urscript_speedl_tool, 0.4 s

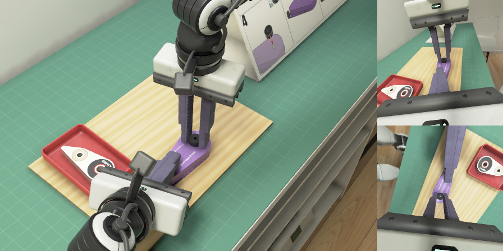R 27 611 541, 0 100 0, -91 0 41, 21. L -11 611 487, 29 45 84, 94 1 -33, 0. Base. Camera 652, 2 73 68, 100 -3 0

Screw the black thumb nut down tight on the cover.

speedl(in_tool([-0.001, -0.001, 0.001, -0.01, 0.01, 0.54]), a=5) # right
rq_move(254) # right
speedl(in_tool([0.000, 0.000, 0.000, 0.00, 0.00, 0.00]), a=5) # left
rq_move(255) # left
set_base([0.000, 0.000, 0.000])
